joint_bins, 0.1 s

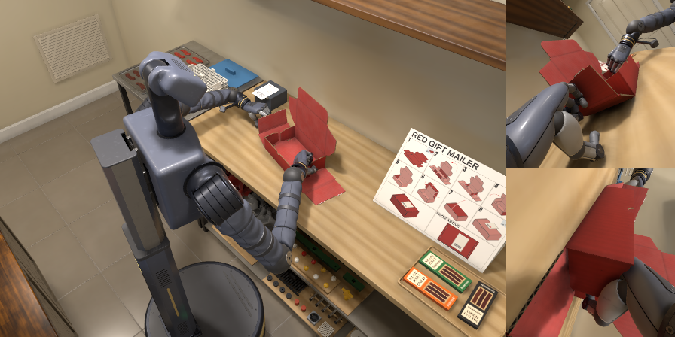R joints 22 14 -46 97 8 -37 -52, 586 24 833, 86 -6 -50, 9 100 2, 0, tips 18 37 107, 19 50 109, 6 46 62, -10 43 56, -22 42 51. L joints 36 48 -38 47 142 -80 -106, 555 339 834, 22 -63 -74, -24 70 -67, 29, tips 16 -17 107, 16 -78 107, 6 -44 75, -10 -40 66, -22 -39 60. Torso joints 687. Base. Camera -174 -882 1975, 34 63 -70, 86 -51 -5

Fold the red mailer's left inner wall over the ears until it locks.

128 128 128 128 128 128 128 0 128 128 128 128 128 128 128 128 128 128 128 128 128 128 128 124 125 135 132 129 129 129 76 128 128 128 128 128 128 128 128 128 128 128 128 128 128 128 128 128 128 128
